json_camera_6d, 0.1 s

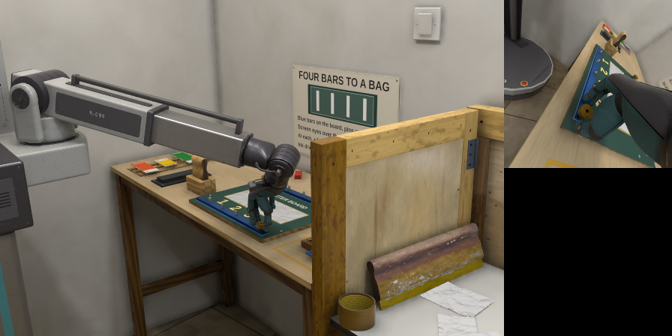R 24 151 1566, 5 96 29, -47 -24 85, 41, tips 15 20 122, 24 75 123, 6 75 123, -9 31 78, -18 32 70. Base. Camera 645, -4 -96 -29
{"arm": {"position": [0.024, 0.151, 1.566], "rotation": [-0.883, 0.175, -0.436, -0.467, -0.236, 0.852], "gripper": 0.041, "thumb": [0.015, 0.020, 0.122], "index": [0.024, 0.075, 0.123], "middle": [0.006, 0.075, 0.123], "ring": [-0.009, 0.031, 0.078], "little": [-0.018, 0.032, 0.070]}, "base": [0.000, 0.000, 0.000]}

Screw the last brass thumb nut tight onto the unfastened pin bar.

{"arm": {"position": [0.025, 0.152, 1.565], "rotation": [-0.657, 0.242, -0.714, -0.753, -0.159, 0.639], "gripper": 0.041, "thumb": [0.015, 0.020, 0.122], "index": [0.024, 0.075, 0.123], "middle": [0.006, 0.076, 0.123], "ring": [-0.009, 0.031, 0.078], "little": [-0.018, 0.032, 0.070]}, "base": [0.000, 0.000, 0.000]}
